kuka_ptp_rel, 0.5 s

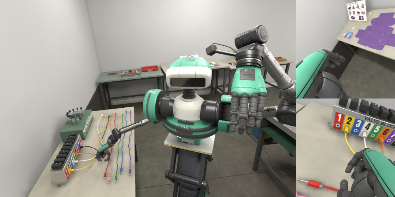R joints -47 9 49 120 30 -49 47, 185 -560 883, 33 13 -94, 33 -94 -1, 7, tips 18 31 107, 18 63 108, 6 43 74, -10 40 66, -21 39 60. L joints 128 45 -65 87 88 -115 41, 406 223 1500, 0 0 -100, -100 0 0, 96, tips 15 12 123, 21 -106 124, 4 -106 125, -13 -107 122, -28 -104 102. Torso joints 372. Base. Camera 887 200 1766, -81 -42 -40, -42 90 -9

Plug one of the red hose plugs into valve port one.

R: PTP_REL {A1 -2.98, A2 1.93, A3 -5.21, A4 -4.12, A5 5.47, A6 9.47, A7 -9.66}
R: GRIP(7.0)
L: PTP_REL {A1 0.00, A2 0.14, A3 0.05, A4 0.10, A5 0.05, A6 -0.02, A7 -0.01}
